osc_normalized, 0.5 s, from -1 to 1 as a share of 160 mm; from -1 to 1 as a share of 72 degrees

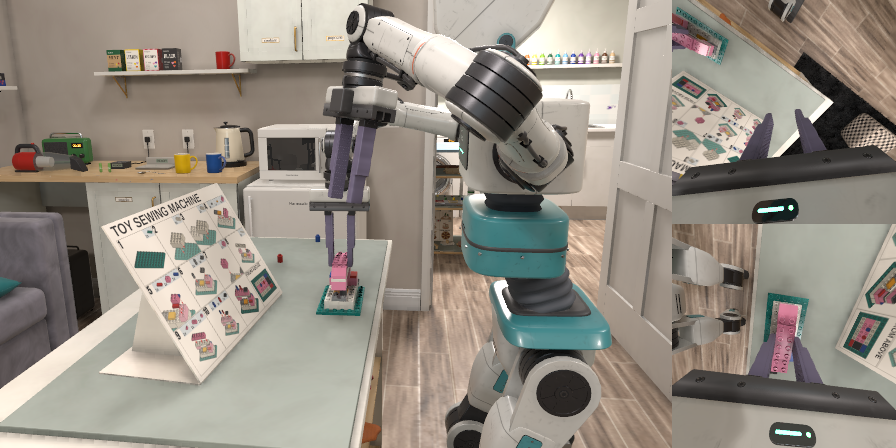R 403 6 930, 0 0 -100, 100 3 0, 31. L 352 312 1141, 15 13 -98, -68 73 -1, 41. Base. Camera 241 1166 1303, 14 -96 -24, -99 -14 -2

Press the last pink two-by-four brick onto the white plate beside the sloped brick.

[0.000, 0.000, 0.055, 0.000, 0.000, 0.000, 0.68, 0.000, 0.000, 0.000, 0.000, 0.000, 0.000, 0.36, 0.000, 0.000, 0.000]
